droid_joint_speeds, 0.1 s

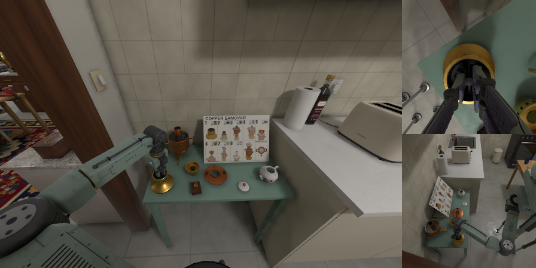R joints -82 95 91 105 -87 -88 90, 670 273 95, 6 12 -99, 92 -40 0, 11. Torso joints 600. Base. Camera 244 10 647, 82 9 -57, 11 -99 0

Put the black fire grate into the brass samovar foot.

[0.00, -0.03, 0.03, 0.00, 0.04, 0.02, -0.01, 1.00, 0.000, 0.000, 0.000, 0.00]
